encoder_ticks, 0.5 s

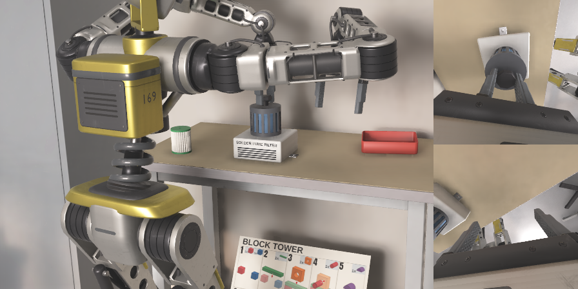R joints 101 74 -89 109 -75 105 -127, 357 -340 1019, -17 5 -98, -26 -97 0, 110. L joints 122 -11 -118 74 -48 70 146, 413 -105 1007, 0 0 -100, -97 22 0, 34. Torso joints 402. Base. Camera -1139 -943 1373, 81 52 -27, 53 -85 -4
3196,2885,1031,3292,1192,3247,605,110,3431,1925,701,2890,1501,2848,3712,34,402,0,0,2048

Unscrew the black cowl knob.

3196,2885,1030,3292,1191,3247,604,110,3434,1924,700,2888,1504,2850,3726,46,402,0,0,2048
